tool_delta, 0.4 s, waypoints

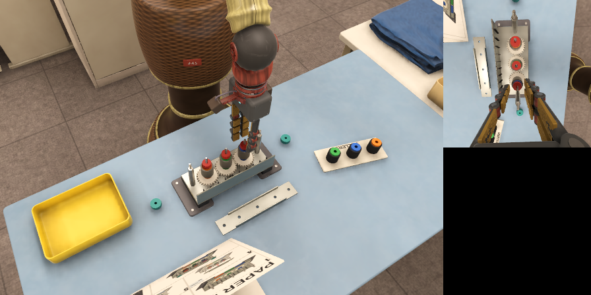R 55 694 503, -1 100 0, -51 0 86, 35. Base. Camera 817, 0 82 57, 100 0 0

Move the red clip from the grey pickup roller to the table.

R500500511499500500479
